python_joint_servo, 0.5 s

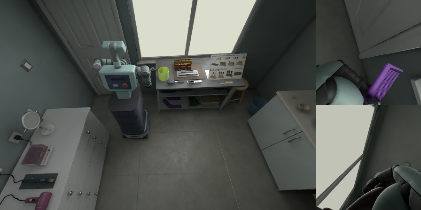R joints 25 4 -18 48 11 125 -103, 500 -297 783, 55 -83 12, -6 10 99, 32, tips 13 17 104, 18 63 105, 4 60 106. L joints 73 40 -81 103 55 -73 -127, 553 25 807, 66 -65 -38, -2 -52 85, 0, tips 13 -32 104, 18 -41 105, 3 -42 105. Torso joints 205. Base. Camera -927 -440 1996, 57 5 -82, 3 -100 -4
right.servo_j([0.443, 0.071, -0.309, 0.842, 0.197, 2.177, -1.801])
right.gripper.move(0.032)
right.move_thumb(0.013, 0.017, 0.104)
right.move_index(0.018, 0.063, 0.105)
right.move_middle(0.004, 0.060, 0.106)
left.servo_j([1.267, 0.702, -1.406, 1.792, 0.957, -1.267, -2.213])
left.gripper.move(0.000)
left.move_thumb(0.013, -0.032, 0.104)
left.move_index(0.018, -0.041, 0.105)
left.move_middle(0.003, -0.042, 0.105)
torso.move(0.205)
base.move(0.000, 0.000, 0.000)

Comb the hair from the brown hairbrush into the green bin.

right.servo_j([0.434, 0.057, -0.309, 0.849, 0.176, 2.185, -1.814])
right.gripper.move(0.030)
right.move_thumb(0.013, 0.017, 0.105)
right.move_index(0.018, 0.060, 0.105)
right.move_middle(0.004, 0.061, 0.106)
left.move_thumb(0.015, -0.044, 0.099)
left.move_index(0.017, -0.036, 0.104)
left.move_middle(0.004, -0.039, 0.103)
